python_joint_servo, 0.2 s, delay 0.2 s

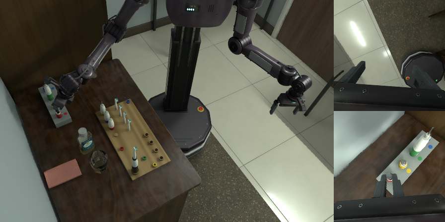R joints -5 28 22 81 15 -83 67, 361 -639 126, -12 -49 -87, -97 23 0, 13. L joints 0 0 37 96 1 -97 -38, 375 457 106, 0 0 -100, 0 -100 0, 110. Torso joints 842. Base. Camera 1217 -239 1256, -59 8 -80, 4 100 7
right.servo_j([-0.087, 0.488, 0.380, 1.422, 0.268, -1.446, 1.166])
right.gripper.move(0.013)
left.servo_j([0.005, 0.005, 0.650, 1.683, 0.017, -1.690, -0.666])
left.gripper.move(0.110)
torso.move(0.842)
base.move(0.000, 0.000, 0.000)

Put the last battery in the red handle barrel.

right.servo_j([-0.085, 0.484, 0.378, 1.410, 0.269, -1.433, 1.167])
right.gripper.move(0.000)
